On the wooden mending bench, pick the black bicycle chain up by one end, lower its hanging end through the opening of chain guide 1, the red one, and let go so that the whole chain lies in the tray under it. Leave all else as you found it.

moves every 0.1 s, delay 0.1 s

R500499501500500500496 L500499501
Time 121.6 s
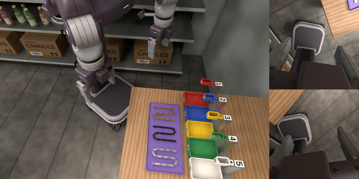C554 R472612330500600500437500423094e452502371 L527617387500600501436500423094e511507430

R503499501500499500500 L500499503
R508500500500498500487 L500499506
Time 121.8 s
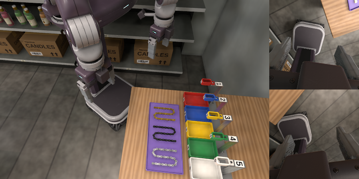C554 R473612330500600500437500422090e452502371 L527617387500600501436501423094e511507431

R518504498500496500500 L501499510
R529509496500493500483 L502500514
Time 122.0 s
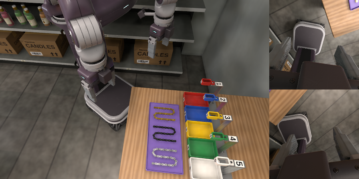C554 R475612330500600500438500421077e453503371 L527617388500600501436501423094e511507431

R538515494499490500500 L503500519
R543521493499488499484 L504499522
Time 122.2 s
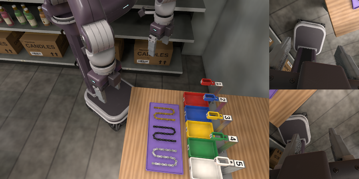C554 R485616328499600500445499416060e460508367 L528617392500600501436500423094e512505433

R544525493500487499500 L504499522
R544528493500487499483 L503499520
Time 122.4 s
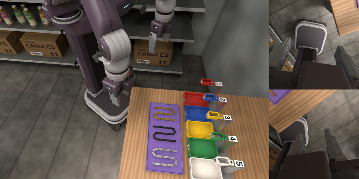C554 R494622326499600501454500411044e466514364 L529617397500600500436500423094e512504436

R543531493499487499500 L502499516
R540534494499488499495 L501499510
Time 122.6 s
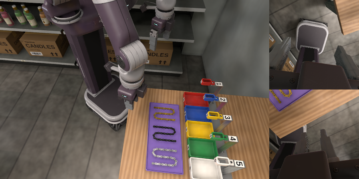C554 R504629324499600500463500407027e473522361 L529617400500600500436500423094e513503438

R538535494499488498500 L500500506
R536537494500487498500
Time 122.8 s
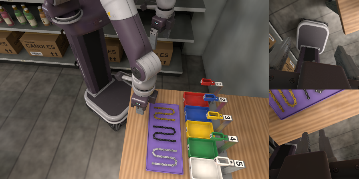C554 R512637323499600500471500404022e479531359 L529617401500600500436500423094e513502438

R532537495500488499500
R525534496499490499500
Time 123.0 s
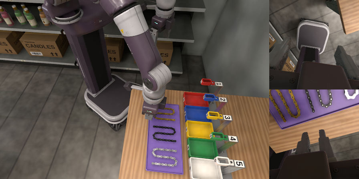C554 R520645321499600501480501402022e484542358 L529617401500600501436500423094e513502438

R517526498499492498500
R509516499499495498500
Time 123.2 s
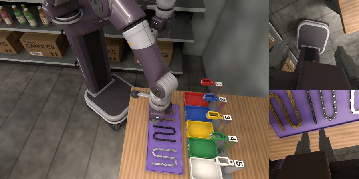C554 R524651321499600501486501401022e486549357 L529617401500600501436500423094e513502438

R504508500499497499500
hold
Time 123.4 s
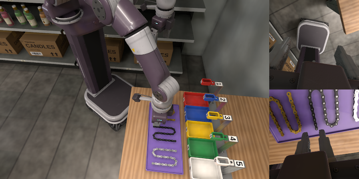C554 R525654320500600501489501401022e487551357 L529617402500600501436500423094e513502438

hold
hold
hold
